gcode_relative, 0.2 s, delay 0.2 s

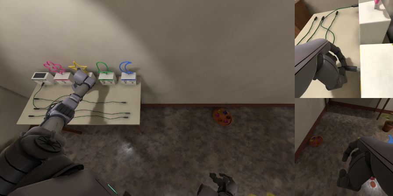R 331 -324 138, 31 33 -89, 40 -90 -19, 10, tips 16 29 108, 22 64 110, 5 43 74, -11 40 66, -27 38 60. L 281 778 32, 27 22 -94, 87 -46 14, 0, tips 13 -41 107, 21 -54 110, 5 -45 63, -12 -43 56, -28 -40 51. Base. Head 36 64. Camera 209 36 831, 35 26 -90, 59 -81 0

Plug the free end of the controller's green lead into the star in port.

T1 G91 G1 X0.0 Y0.0 Z0.0 A0.0 B0.0 C0.0 S9.7
T2 G91 G1 X5.2 Y1.9 Z2.3 A0.0 B0.0 C0.0 S0.4
M100 (base) -0.2 -0.1 0.0
